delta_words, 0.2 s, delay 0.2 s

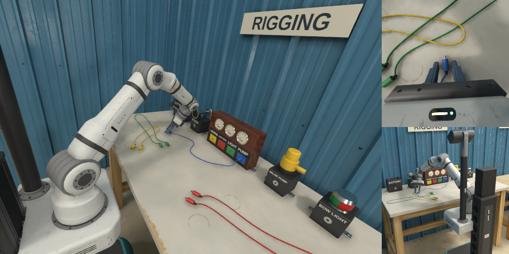R -79 478 952, -53 85 3, 5 0 100, 30. Base. Camera 497, 5 42 91, 99 -13 0

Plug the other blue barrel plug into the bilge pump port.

R down 2 tipaway 0 close 30
